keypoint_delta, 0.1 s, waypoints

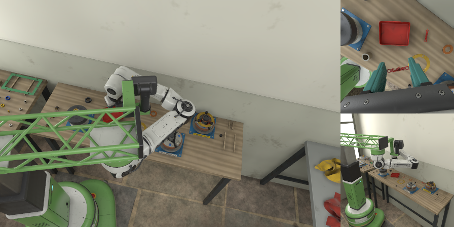R -176 1128 738, -8 99 12, 85 0 52, 50. Base. Camera 1313, 8 84 54, 100 -10 0

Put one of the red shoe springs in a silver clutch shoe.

R533500496508501502504500490 B500500500
